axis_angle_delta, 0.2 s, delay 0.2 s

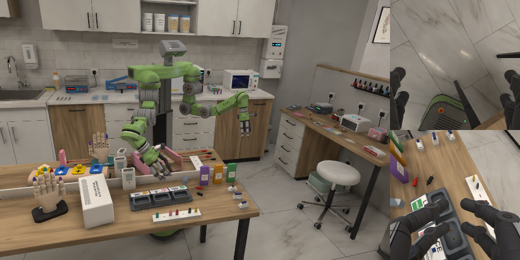R 624 -523 180, 46 43 -78, 65 -76 -4, 14, tips 19 -15 147, 18 15 147, -18 15 147, -18 -16 146. L 542 282 141, 27 2 -96, 45 -89 10, 126, tips 18 74 147, 18 -74 147, -18 -74 147, -18 74 147. Base. Camera 1425 -1216 836, -63 68 -38, 72 69 5

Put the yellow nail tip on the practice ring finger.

right position: 0.0 0.0 0.0; rotation: -0.49 -0.82 -0.29 0.1; gripper: 1.4; index: 0.0 0.0 0.0; middle: 0.0 0.0 0.0; ring: 0.0 0.1 0.0
left position: 0.0 0.0 0.0
base: 0.8 -8.1 8.6
